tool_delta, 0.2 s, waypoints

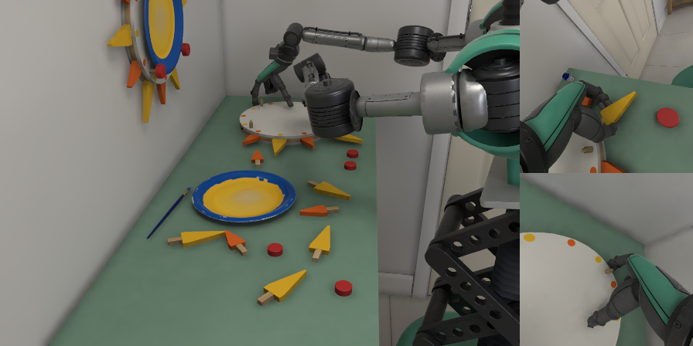R 25 569 1549, 18 98 -9, -86 20 47, 96, tips 16 -12 123, 23 106 124, 7 106 125, -10 40 66, -21 39 60. L 199 578 1345, -1 100 -1, -75 -1 -66, 33, tips 15 -23 124, 24 -71 125, 6 -71 125, -10 -42 56, -22 -41 51. Base. Camera 603, -1 46 89, 100 3 0

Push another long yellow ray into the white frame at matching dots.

R500500500500500500500t500500501i501499500m500499500r500500499l500500500 L500500500500500500485t501489498i499506499m500506498r500501500l500500500 B500500500
